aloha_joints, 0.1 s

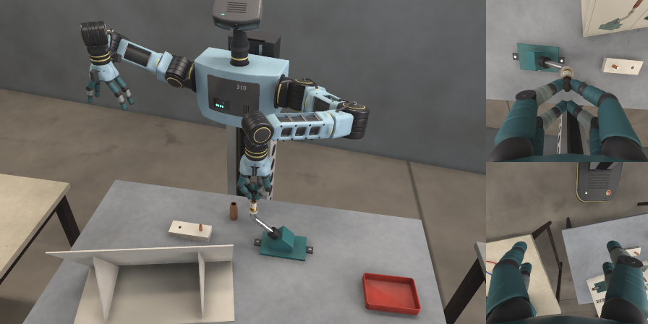R joints 152 70 -116 107 -60 115 129, 363 -333 327, 0 0 -100, 0 100 0, 112, tips 19 -66 131, 19 66 131, -19 66 131, -19 -66 131. L joints 108 49 -92 98 -77 99 -24, 477 209 205, 0 -1 -100, 26 -97 1, 4, tips 19 10 130, 19 -10 131, -19 -5 130, -19 5 130. Torso joints 670. Base. Camera 1244 455 972, -73 -27 -63, -35 94 1
[1.880, 0.850, -1.603, 1.712, -1.336, 1.733, -0.427, 0.03, 0.019, 0.010, 0.130, 0.019, -0.010, 0.131, -0.019, -0.005, 0.130, -0.019, 0.005, 0.130, 2.656, 1.219, -2.031, 1.875, -1.051, 2.005, 2.258, 1.00, 0.019, -0.066, 0.131, 0.019, 0.066, 0.131, -0.019, 0.066, 0.131, -0.019, -0.066, 0.131, 0.670, 0.000, 0.000, 0.000]

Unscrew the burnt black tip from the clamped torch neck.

[1.894, 0.807, -1.627, 1.673, -1.329, 1.718, 0.223, 0.00, 0.019, -0.010, 0.120, 0.019, 0.021, 0.111, -0.019, 0.021, 0.112, -0.019, -0.021, 0.112, 2.655, 1.218, -2.031, 1.875, -1.051, 2.004, 2.258, 1.00, 0.019, -0.066, 0.131, 0.019, 0.066, 0.131, -0.019, 0.066, 0.131, -0.019, -0.066, 0.131, 0.670, 0.000, 0.000, 0.000]
